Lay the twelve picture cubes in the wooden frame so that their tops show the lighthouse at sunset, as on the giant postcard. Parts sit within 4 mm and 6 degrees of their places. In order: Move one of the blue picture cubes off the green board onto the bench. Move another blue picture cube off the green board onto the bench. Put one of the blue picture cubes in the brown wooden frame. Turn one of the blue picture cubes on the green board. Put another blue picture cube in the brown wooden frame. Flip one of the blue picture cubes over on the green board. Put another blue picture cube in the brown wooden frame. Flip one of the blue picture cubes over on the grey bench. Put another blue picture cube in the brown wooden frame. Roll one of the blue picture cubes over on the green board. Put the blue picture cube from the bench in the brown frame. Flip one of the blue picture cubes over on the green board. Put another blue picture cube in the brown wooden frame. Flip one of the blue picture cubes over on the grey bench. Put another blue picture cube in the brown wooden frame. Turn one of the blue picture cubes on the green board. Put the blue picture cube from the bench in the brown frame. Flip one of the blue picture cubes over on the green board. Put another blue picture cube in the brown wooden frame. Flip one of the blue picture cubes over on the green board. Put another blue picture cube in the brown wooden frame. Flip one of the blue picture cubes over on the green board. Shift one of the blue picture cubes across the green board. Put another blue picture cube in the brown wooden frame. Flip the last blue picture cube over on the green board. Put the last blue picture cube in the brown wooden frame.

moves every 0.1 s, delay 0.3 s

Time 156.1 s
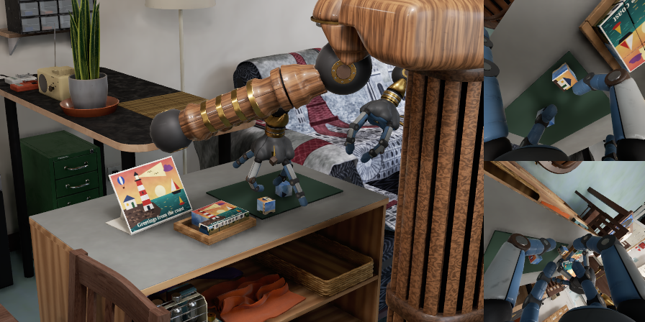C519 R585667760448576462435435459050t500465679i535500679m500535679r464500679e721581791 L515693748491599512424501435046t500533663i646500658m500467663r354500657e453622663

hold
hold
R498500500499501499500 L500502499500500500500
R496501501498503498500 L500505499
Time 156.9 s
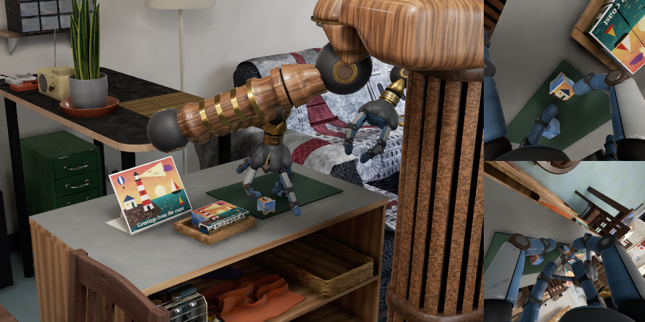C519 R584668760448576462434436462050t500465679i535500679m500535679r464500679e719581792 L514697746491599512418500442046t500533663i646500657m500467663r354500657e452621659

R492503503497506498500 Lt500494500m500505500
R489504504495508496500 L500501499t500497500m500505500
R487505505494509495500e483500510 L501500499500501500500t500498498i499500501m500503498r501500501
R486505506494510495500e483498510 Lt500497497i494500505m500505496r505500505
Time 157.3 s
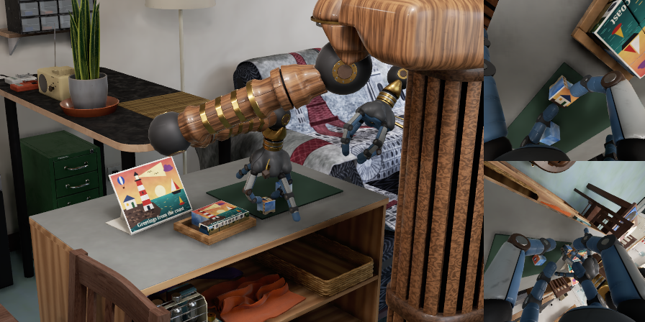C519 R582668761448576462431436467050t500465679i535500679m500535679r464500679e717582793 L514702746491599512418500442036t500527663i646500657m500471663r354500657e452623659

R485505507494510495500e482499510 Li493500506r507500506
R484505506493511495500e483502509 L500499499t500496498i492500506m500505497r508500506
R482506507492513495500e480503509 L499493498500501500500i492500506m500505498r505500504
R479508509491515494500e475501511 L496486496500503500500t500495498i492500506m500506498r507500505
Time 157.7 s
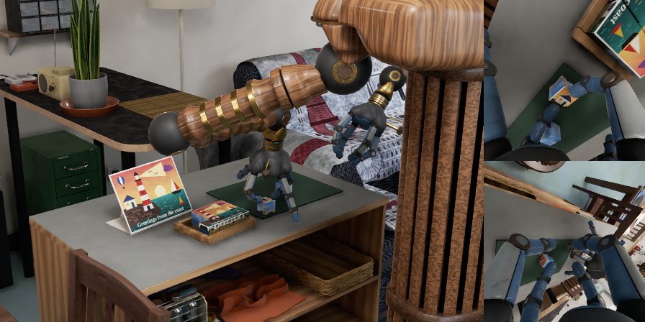C519 R576671764448576462423439483050t500465679i535500679m500535679r464500679e711582797 L514702746491599512418499443033t500526663i645500658m500473663r355500658e452622659

R477509511490517493500 L488475490500510500500i492500505m500507497r508500505e488478488
R476508511489517492500 L477467482499517499500t500495497i492500505m500508495r508500505
R475508510489517493500 L467470475498525499500t500494496i492500505m500510494r508500505
R475510510489518493500 L460481468498531499500i492500505r508500505
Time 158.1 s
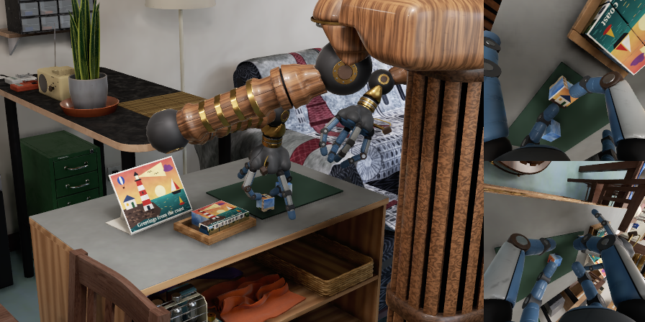C519 R567675768447576463416447510050t500465679i535500679m500535679r464500679e702582801 L513698745491599512416499446033t500525663i634500667m500472663r365500666e451621658

R476508511490517493500 L458489467498533499500i491500505r508500505
R477508510490516493500 L460495468499532499500i492500504r508500504
R478508510490516493500 L461499470500531499500
R479508511491516493500e474501505 L461499471500530499500i496500502r505500502
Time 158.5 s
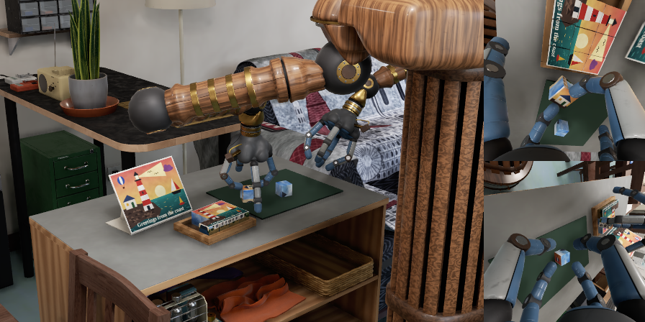C519 R555679774447576463417461540050t500465679i535500679m500535679r464500679e690583805 L497687733497599513401499484033t500525663i624500673m500472663r375500672e444603641

R480508511491516494500e473498505 L462499472500529500500
R479508510490516494500 L463499471501529500500e504468472
R477509511489517494500e484501503 L464500471501529499500r502500501e505469474
R478509511490517494500e475506502 L468499475502525499500e506480478
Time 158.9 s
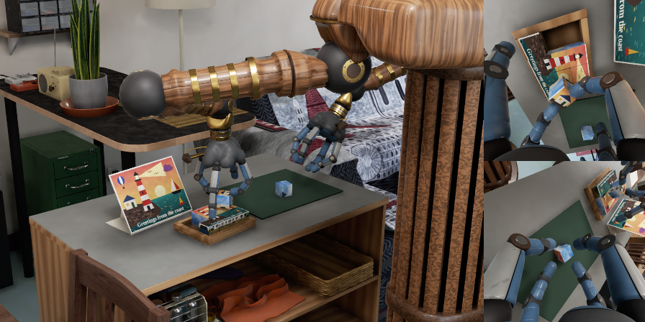C519 R545682778446577464426478564050t500465679i535500679m500535679r464500679e679584807 L480687721504599512405501531033t500525663i617500676m500472663r382500676e444589620

R484511508492513494500e479509501 L479505482502517500500
R489507505495508497500e485507500 L488506490501510500500
R496504502498504499500 L496504496
R501501501
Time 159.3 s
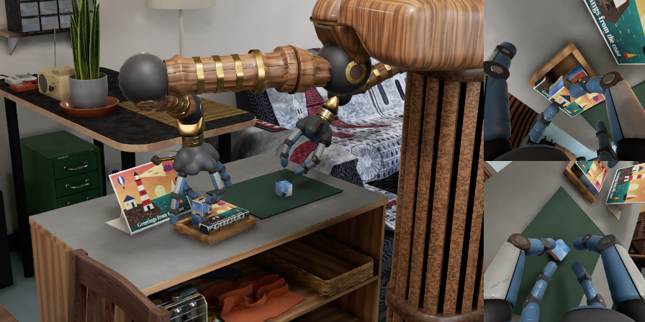C519 R535687783446576465443497582050t500465679i535500679m500535679r464500679e668585808 L466688709510599512424500565033t500525663i616500677m500472663r384500677e446577607

L503499500500500501500
hold
hold
hold
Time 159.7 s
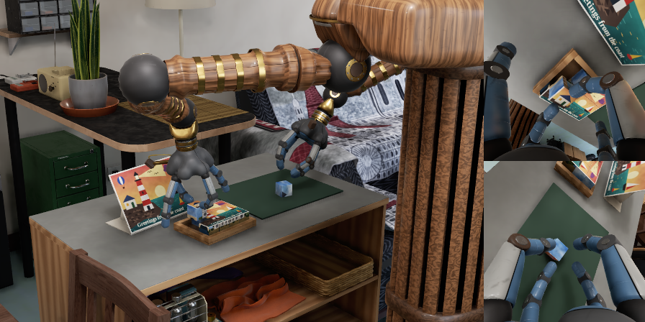C519 R533689784445576466448501585050t500465679i535500679m500535679r464500679e664586808 L463689708511599511428500569033t500525663i616500677m500472663r384500677e447577604

hold
hold
L502498500
hold
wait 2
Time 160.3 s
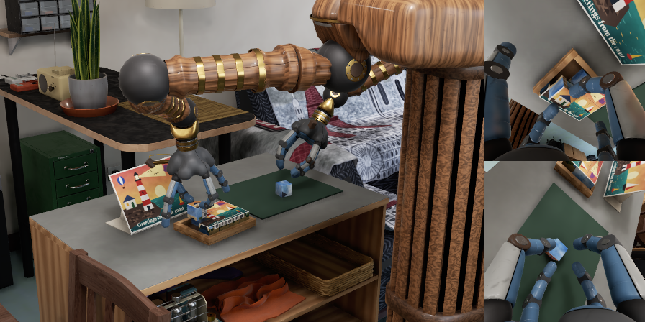C519 R533689784445577466448501585050t500465679i535500679m500535679r464500679e664585808 L463689707511599511428500570033t500525663i616500677m500472663r384500677e447577604

R502505498500501500500 L501501500499501500500
R503513497500502500500 L501503500
R502520497500502500500 L501506501
R502523498500502500500t500503500i497500500m500498500r503500500 L502508500
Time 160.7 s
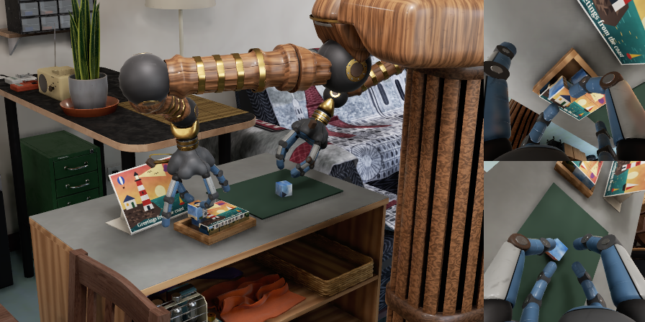C519 R533689784445576466448501585050t500465679i535500679m500535679r464500679e664585808 L464689708511599511428500570033t500525663i616500677m500472663r384500677e447577604

R502520499501502501500t500508500i491500500m500492500r508500500e494511499 L503508500
R502515499t500504500i497500500m500497500r503500500 L504508500
R502507499501501500500t500504498i493500497m500494497r506500497 L504507500
R502502499t500507497i489500495m500489496r511500496 L504506500
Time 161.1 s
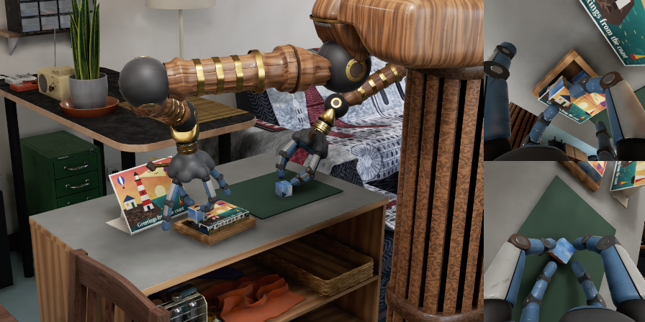C519 R533698783444576468451501587048t500466679i534500679m500534679r466500679e663590808 L464693708511599510429501570033t500525663i616500677m500472663r384500677e446579606

Rt500509497i486500495m500487495r513500495 L503505500
Rt500508497i490500496 L502504500
L502505500
Rm501489495 L502507500
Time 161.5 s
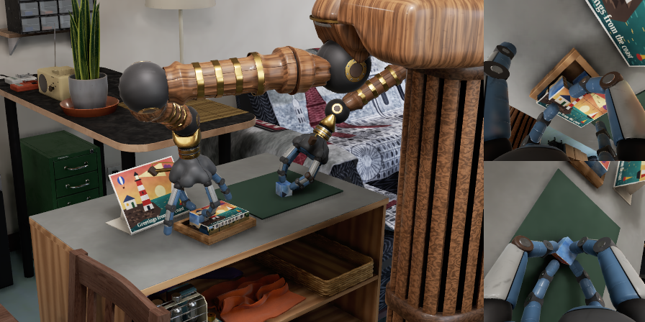C519 R533701783444577469451500587036t500472678i524500676m500528677r475500676e661591808 L465696708511599510429501570033t500525663i616500677m500472663r384500677e446581607

Rt500508497i498500500 L502507499
L502506498
L502504498
Rt500507497i500499500m500490496r499500501
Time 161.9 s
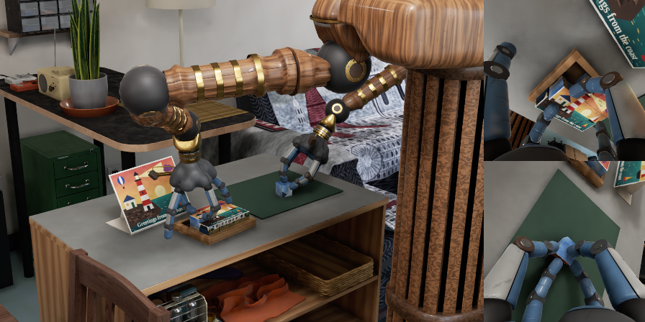C519 R533701783444577469451500587035t500473678i519500674m500527678r482500674e661591808 L465699708511599510429501570033t500525663i616500677m500472663r384500677e446584607

R501500500t500505497i502500501m500492497r497500502
hold
R501499500t500506497r499500501 Lt500495498m500507496
R501493500501499501500t500506498r499500500 L502499499t500498499m500503499
R500487500503496502500 Lt500501500m500499500
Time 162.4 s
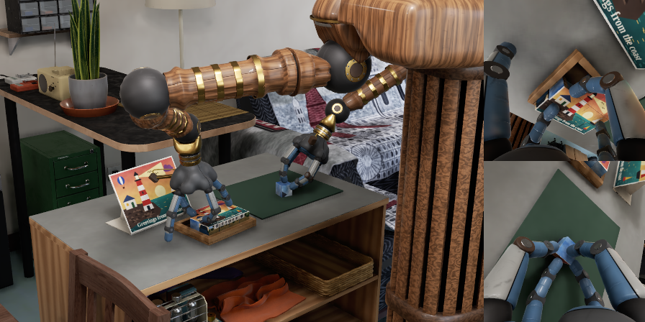C519 R533701783444577469452500587035t500472678i519500675m500527678r481500675e661591808 L465700708511599510429500570033t500525663i616500677m500473663r384500677e446585607

R501485499508489504500i499500500 Lm500498500
R501486499514481508500 Lt500502499m500497500
R501491499520472512500t500506497i498500499m500491496r501500500e508513498 Lt500503500m500496501
R501496499525466514500t500507496i498500498m500490495r502500499 L501498500t500507500i505500497m500494501r495500497
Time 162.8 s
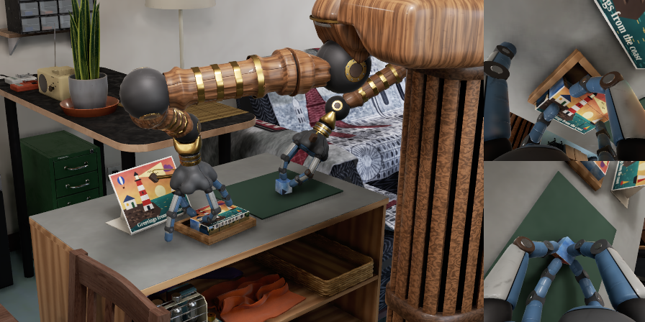C519 R533699783443576469449497586035t500472679i520500675m500528678r480500675e662590808 L465700708511599510429501570033t500526664i616500677m500473663r384500677e446585607

R501499500526464515500t500508496i497500498m500489495r504500498 Li517500491m500494501r484500491
R501499499526464515500e509523495 L501497500t500503500i520500488m500496500r479500488
R502499499527464515500r502500499 L502497500i519500488m500499500r480500488
R502499499527464515500e504515496 L502497500i514500489m500501500r487500491
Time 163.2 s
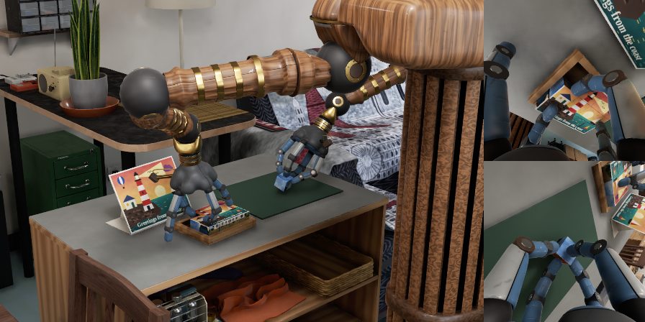C519 R533695783443576469421461547035t500473678i518500674m500527678r481500675e666593807 L465700708511599510429501570043t500531663i618500676m500468663r382500676e446585607

R501499499527465516500 L502497500i510500492r491500493
R501498499527465516500e504514496 L501497500i506500495r494500495
R501499499528465515500 L501497500
R501498500528465515500 L501497499
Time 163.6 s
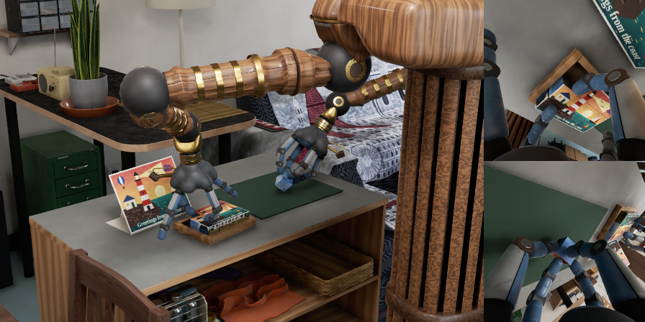C519 R533695783443576468425436481035t500473678i517500674m500527678r482500674e670602806 L466699708511599510429500570047t500532663i641500662m500466663r359500662e446584607

R501499500527464515500e503513496 L502497499i501500499
R502499500527464515500 L502497500
R502499499527465516500e503511496 L501497500r500500499
R501499499527466516500 L501497500
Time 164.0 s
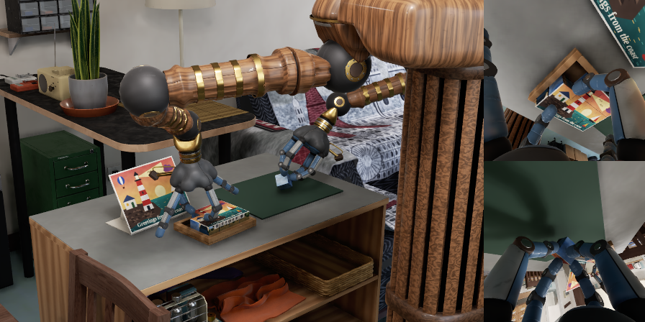C519 R533694783442575468460441430035t500473678i517500674m500527678r482500674e673607804 L465699708511599510429501570046t500532663i645500658m500467663r354500658e446584607

R501501500525469514500e500509497 L501497500r499500499
R501506499521474511500 L502497500r497500497
R501511500515481508500t500504498m500493497r500501500 L502497500r497500497
R501514499508489505500t500501500i499500500m500499500r501500500 L501497500501500500500r495500496
